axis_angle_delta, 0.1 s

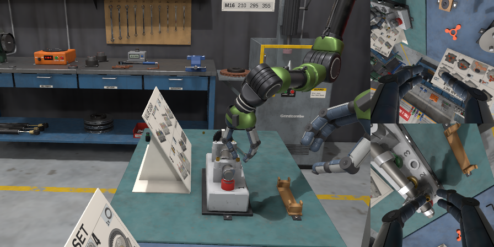R 476 139 164, -7 4 -100, -88 47 8, 20, tips 0 -21 146, 12 17 146, -12 17 147. L 409 574 357, 62 -33 -72, -1 91 -42, 36, tips 0 27 145, 12 -26 146, -12 -26 146. Base. Camera 602 1117 585, 4 -95 -32, -100 -5 1

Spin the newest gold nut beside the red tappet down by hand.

right position: -0.2 0.2 -0.1; rotation: 0.11 0.12 -0.99 3.0; gripper: 0.5; thumb: 0.0 0.5 -0.1; index: 0.0 0.0 0.0; middle: 0.0 0.0 0.0
left position: 0.0 0.0 0.0; rotation: 0.98 0.20 -0.01 0.1; gripper: 3.6; thumb: 0.0 0.0 0.0; index: 0.0 0.0 0.0; middle: 0.0 0.0 0.0
base: 0.0 0.0 0.0
